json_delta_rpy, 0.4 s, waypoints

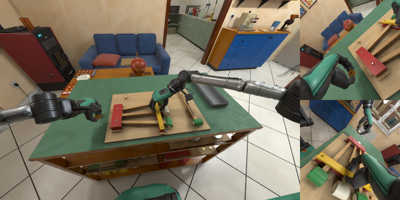R 491 -113 55, 0 6 -100, -1 100 6, 18, tips 15 31 124, 24 63 126, 7 64 125, -10 43 56, -22 42 51. L 453 189 96, 3 -2 -100, -99 11 -4, 19, tips 15 -30 124, 23 -64 125, 6 -65 125, -10 -43 56, -22 -42 51. Base. Head -8 37. Camera 146 -12 484, 70 -11 -71, -14 -99 2

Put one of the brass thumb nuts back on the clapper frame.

{"right": {"position": {"x": 0.0, "y": -0.1, "z": -1.8}, "grip": 0.03, "thumb": {"thumb_x": 0.9, "thumb_y": 8.3, "thumb_z": -2.5}, "index": {"index_x": -0.8, "index_y": -5.6, "index_z": -1.4}, "middle": {"middle_x": -0.3, "middle_y": -4.2, "middle_z": -1.5}, "ring": {"ring_x": -0.1, "ring_y": 0.2, "ring_z": -0.1}, "little": {"little_x": 0.7, "little_y": -0.9, "little_z": 0.7}}, "left": {"position": {"x": 0.1, "y": -35.4, "z": 5.0}, "rotation": {"roll": 0.2, "pitch": 0.1, "yaw": 48.3}, "grip": 0.05, "thumb": {"thumb_x": -0.1, "thumb_y": -8.4, "thumb_z": -2.0}, "index": {"index_x": -0.2, "index_y": 2.7, "index_z": -0.7}, "middle": {"middle_x": -0.3, "middle_y": 4.5, "middle_z": -1.7}, "ring": {"ring_x": -0.1, "ring_y": -0.3, "ring_z": -0.4}, "little": {"little_x": 0.4, "little_y": 0.0, "little_z": 0.0}}, "base": {"forward": -0.2, "left": -0.3, "turn_left": 0.0}}
